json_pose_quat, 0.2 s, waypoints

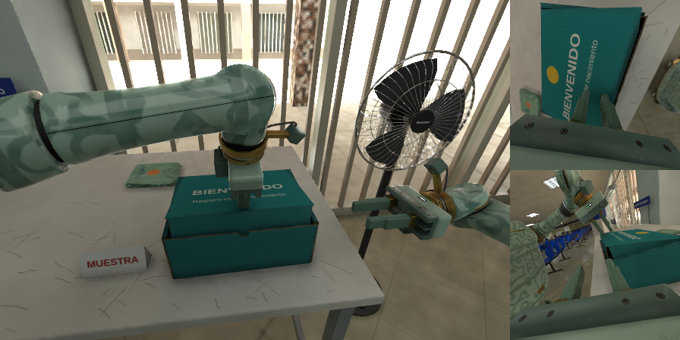R 537 -264 153, 1 100 0, 100 -1 -7, 40. L 593 -42 177, 34 0 -94, -94 2 -34, 21. Base. Head -8 30. Camera 226 -13 445, 86 -12 -50, -14 -99 0
{"right": {"position": [0.537, -0.264, 0.153], "rotation": [0.518, -0.518, -0.479, -0.484], "gripper": 0.040}, "left": {"position": [0.593, -0.042, 0.177], "rotation": [0.121, -0.690, 0.703, -0.122], "gripper": 0.021}, "base": [0.000, 0.000, 0.000], "head": [-0.140, 0.522]}

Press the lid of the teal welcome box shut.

{"right": {"rotation": [0.512, -0.517, -0.482, -0.488]}, "left": {"position": [0.592, -0.042, 0.166], "rotation": [0.123, -0.692, 0.701, -0.125]}}
